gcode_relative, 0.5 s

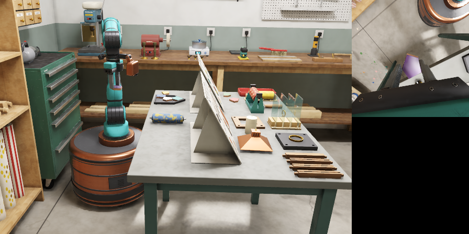R 382 -488 172, 1 0 -100, -2 100 0, 47. Base. Camera 1248 -1835 600, -34 87 -36, 93 37 2

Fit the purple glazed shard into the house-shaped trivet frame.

G91 G1 X0.3 Y-0.1 Z-0.2 A0.0 B0.0 C0.0 S33.7
M100 (base) -7.5 119.4 -4.4
